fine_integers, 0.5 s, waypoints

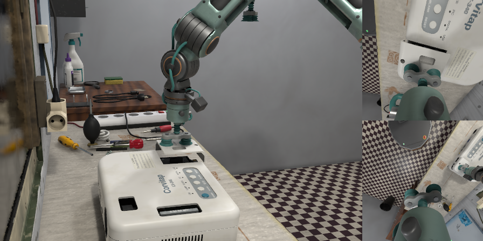R 456 50 1139, 0 0 -100, 0 100 0, 40. L 533 304 856, 5 -2 -100, 71 71 2, 0. Camera 128 1036 1154, 45 -85 -28, -88 -48 2
45552,4985,113869,-4,31413,0,4000,53264,30429,85603,11813,28519,-32,0

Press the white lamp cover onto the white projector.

45540,5028,113912,-2,31417,-2,4000,53439,30528,83203,11935,28419,-123,0
